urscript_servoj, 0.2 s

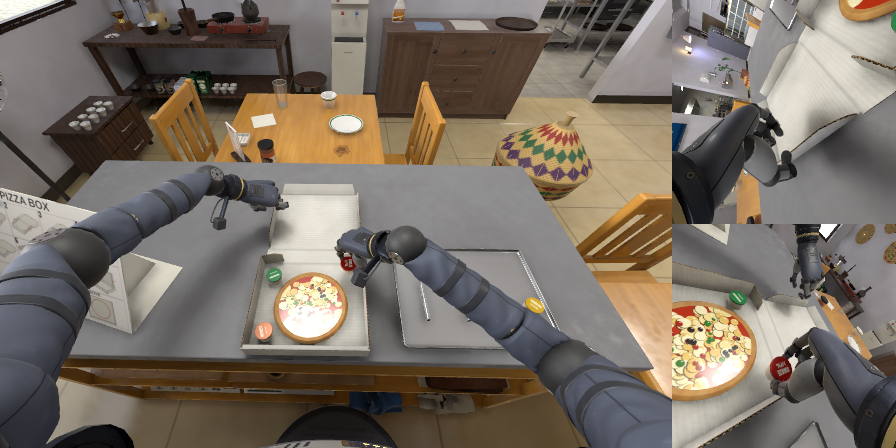R joints 30 26 -51 105 34 -61 9, 494 -15 82, 6 6 -100, 69 72 8, 20, tips 15 22 124, 15 70 125, 6 46 63, -10 42 56, -22 42 51. L joints 62 35 -78 53 114 -43 -98, 686 221 66, 42 1 -91, -9 100 -3, 14, tips 17 -26 106, 17 -67 107, 6 -43 74, -10 -41 66, -21 -39 60. Torso joints 832. Base. Camera 127 5 678, 64 2 -77, 4 -100 0
servoj([0.5234, 0.4508, -0.8960, 1.8322, 0.5963, -1.0669, 0.1494]) # right
rq_move(201) # right
set_thumb([0.015, 0.022, 0.124]) # right
set_index([0.015, 0.070, 0.125]) # right
set_middle([0.006, 0.046, 0.063]) # right
set_ring([-0.010, 0.042, 0.056]) # right
set_little([-0.022, 0.042, 0.051]) # right
servoj([1.0808, 0.6025, -1.3542, 0.9210, 1.9931, -0.7423, -1.7070]) # left
rq_move(218) # left
set_thumb([0.017, -0.026, 0.106]) # left
set_index([0.017, -0.067, 0.107]) # left
set_middle([0.006, -0.043, 0.074]) # left
set_ring([-0.010, -0.041, 0.066]) # left
set_little([-0.021, -0.039, 0.060]) # left
set_torso([0.832])
set_base([0.000, 0.000, 0.0000])

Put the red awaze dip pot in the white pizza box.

servoj([0.5224, 0.4524, -0.8946, 1.8324, 0.5980, -1.0636, 0.1489]) # right
rq_move(241) # right
set_thumb([0.016, 0.036, 0.121]) # right
set_index([0.017, 0.057, 0.122]) # right
set_ring([-0.011, 0.042, 0.057]) # right
servoj([1.0801, 0.6020, -1.3528, 0.9192, 1.9945, -0.7435, -1.7093]) # left
rq_move(217) # left
set_middle([0.006, -0.044, 0.074]) # left
set_little([-0.021, -0.039, 0.059]) # left
set_base([0.000, 0.000, 0.0001])
